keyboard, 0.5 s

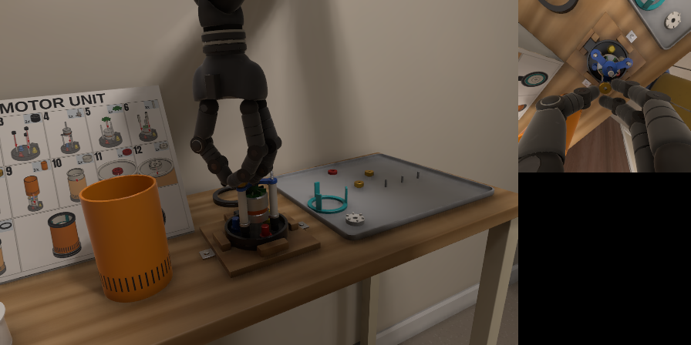R -45 171 494, 1 100 0, 92 0 -40, 8, tips 0 -20 175, 15 20 178, -15 1 173. Base. Camera 307, -2 32 95, 100 7 0

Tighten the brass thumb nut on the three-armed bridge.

> d1 s1 q8 x8 thumb 0 26 -12 index 0 -22 -9 middle 0 -12 -6
